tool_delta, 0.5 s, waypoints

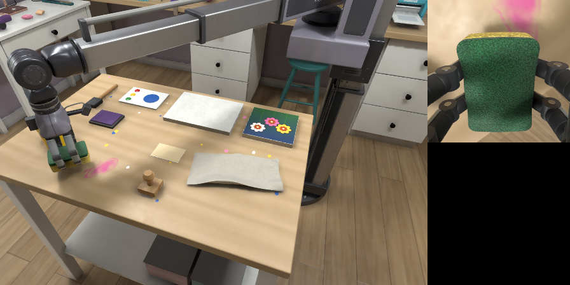R -382 519 540, 0 100 0, 46 0 -89, 50, tips 18 -33 147, 18 33 147, -18 34 146, -18 -33 147. Camera 1340, 1 66 75, 100 -1 0

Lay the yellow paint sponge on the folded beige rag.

R500500457500500500486t500502499i500496499m500497500r500504499
